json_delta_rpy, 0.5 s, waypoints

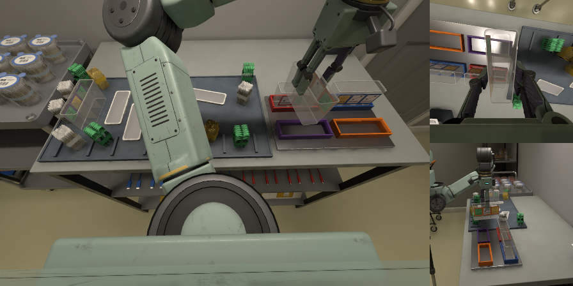R 527 -226 176, 0 1 -100, -13 99 1, 45. Base. Head -1 60. Camera 223 -1 433, 50 -1 -87, -2 -100 0

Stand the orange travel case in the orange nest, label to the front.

{"arm": {"position": {"x": -8.1, "y": -70.8, "z": -1.2}, "rotation": {"roll": -0.2, "pitch": -0.3, "yaw": -36.9}, "grip": 0.36}, "base": {"forward": 0.0, "left": 0.1, "turn_left": 0.0}}
